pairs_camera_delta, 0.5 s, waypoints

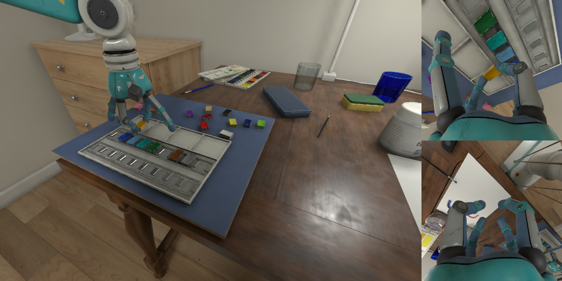R 362 42 42, 0 80 60, -87 -30 38, 34, tips 0 -24 123, 24 0 123, 0 24 123, -24 0 123. L -165 -40 426, 1 80 60, -29 58 -76, 24, tips 0 18 123, 82 0 119, 0 -19 122, -82 0 119. Base. Head 29 37. Camera 267, 0 -80 -60

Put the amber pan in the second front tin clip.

R: position x=+0 y=+0 z=+0 rotation rx=+0.0 ry=+0.0 rz=+0.0 thumb thumb_x=+0 thumb_y=+0 thumb_z=+0 index index_x=+0 index_y=+0 index_z=+0 middle middle_x=+0 middle_y=+0 middle_z=+0 ring ring_x=+0 ring_y=+0 ring_z=+0 | L: position x=-57 y=+49 z=-53 rotation rx=-0.7 ry=+7.1 rz=+5.2 grip=-15 thumb thumb_x=+0 thumb_y=-8 thumb_z=-3 index index_x=-5 index_y=+0 index_z=+2 middle middle_x=+0 middle_y=+12 middle_z=-5 ring ring_x=+6 ring_y=+0 ring_z=+3 | base forward=+0 left=+0 turn_left=+0.0 | head pan=+0.2 tilt=-0.1
